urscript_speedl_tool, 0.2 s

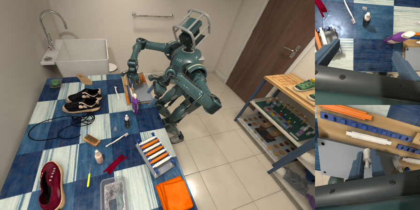R -136 759 1008, 1 100 0, -69 1 72, 15. L 10 579 661, -50 86 -6, -10 1 99, 110. Base. Camera 1594, 7 69 72, 100 -10 0

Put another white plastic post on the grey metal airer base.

speedl(in_tool([0.059, -0.236, -0.007, -0.01, -0.02, -0.25]), a=5) # right
rq_move(234) # right
speedl(in_tool([0.000, 0.000, 0.000, 0.00, 0.00, 0.00]), a=5) # left
rq_move(0) # left
set_base([0.000, 0.000, 0.00])
